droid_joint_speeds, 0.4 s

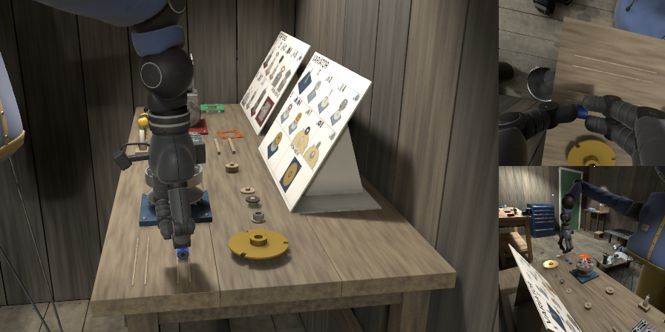R joints 120 50 -125 122 -71 9 46, 646 -307 64, 2 0 -100, -37 93 0, 7, tips 0 -17 159, 15 10 159, -15 15 161. Torso joints 572. Base. Camera 827 -1050 456, -9 94 -34, 100 9 0

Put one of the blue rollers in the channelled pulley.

[0.17, -0.09, 0.19, 0.04, -0.13, 0.35, 0.52, 1.00, 0.000, 0.000, 0.000, 0.000, 0.000, 0.000, 0.000, 0.000, 0.000, 0.000, 0.000, 0.000, 0.000]
